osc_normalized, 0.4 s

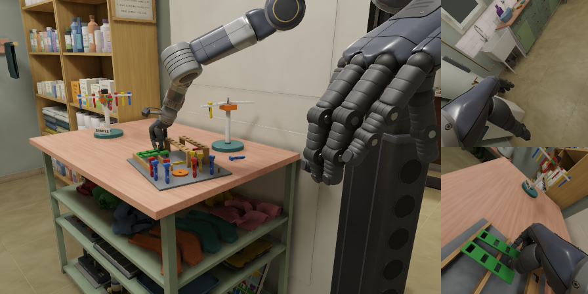R 393 -637 842, 0 0 -100, 41 -91 0, 8, tips 15 29 124, 16 61 125, 6 43 72, -10 41 64, -21 39 58. L 284 405 1129, 0 0 -100, -100 0 0, 96, tips 15 12 123, 21 -106 124, 4 -106 125, -13 -107 122, -28 -104 102. Base. Camera 486 626 1215, -26 -92 -28, -96 27 0

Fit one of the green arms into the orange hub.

[0.002, 0.001, 0.264, 0.000, 0.000, 0.000, 1.00, 0.000, 0.010, -0.002, 0.001, -0.007, 0.001, 0.001, 0.001, -0.017, 0.001, -0.001, -0.021, 0.004, 0.004, -0.016, 0.000, -0.002, 0.001, 0.000, 0.000, 0.000, -1.00, 0.000, 0.000, 0.000, 0.000, 0.000, 0.000, 0.000, 0.000, 0.000, 0.000, 0.000, 0.000, 0.000, 0.000, 0.000, 0.000, 0.000, 0.000]
